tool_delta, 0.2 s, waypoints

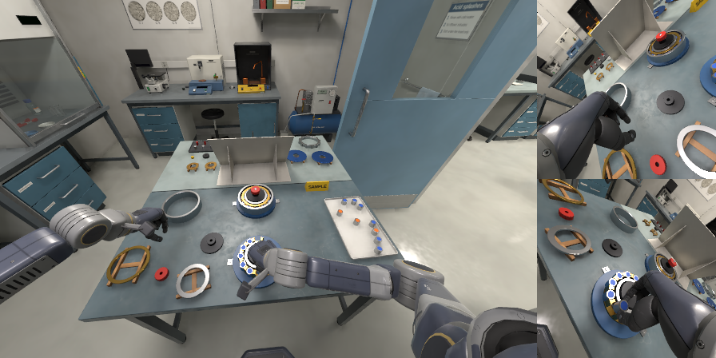R -29 596 251, -1 100 0, -56 0 83, 9, tips 15 29 124, 15 63 125, 7 45 63, -10 43 56, -22 42 51. L -342 509 318, 0 100 0, -9 0 -100, 6, tips 15 -32 125, 16 -62 125, 6 -44 74, -10 -40 66, -22 -39 60. Base. Camera 682, 0 66 76, 100 0 0

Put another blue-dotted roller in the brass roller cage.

R500500506500500501491t501514496i502485495m500500501r500500500l501499501 L500500500500500500501t501501499i500499500m500500500r500500499l500500500 B500500500
